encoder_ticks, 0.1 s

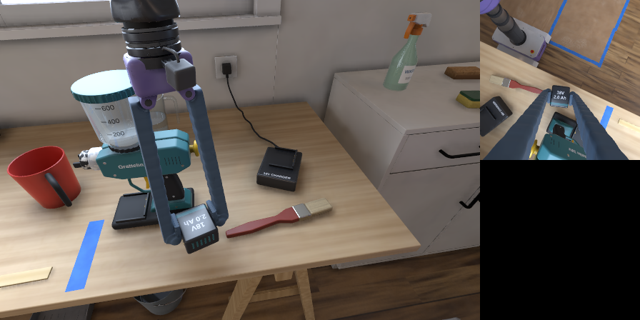R joints 29 47 94 5 43 39, 685 -328 107, -2 8 -100, 95 32 1, 65. Torso joints 205. Camera 633 -24 500, -10 -76 -64, -99 15 -2
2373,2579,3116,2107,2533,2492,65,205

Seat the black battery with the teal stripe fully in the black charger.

2398,2555,3134,2080,2555,2284,55,204
